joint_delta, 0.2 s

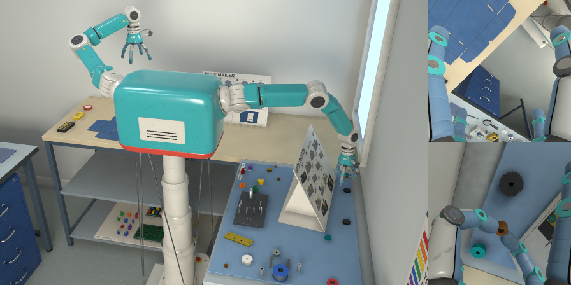R joints 48 93 -121 65 -39 34 67, 180 -777 58, -7 -11 -99, 38 92 -13, 9, tips 0 -11 110, 85 0 118, 0 11 111, -83 0 119. L joints 92 73 -55 100 -69 112 -37, 416 308 486, 0 0 -100, 0 -100 0, 126, tips 0 73 123, 73 0 123, 0 -73 123, -73 0 123. Torso joints 600. Base. Camera -1553 -522 1175, 85 18 -49, 21 -98 0

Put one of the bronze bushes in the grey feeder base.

R606586467604375525595491t500505496i499500500m500490493r501500501 L500500500501500500500500
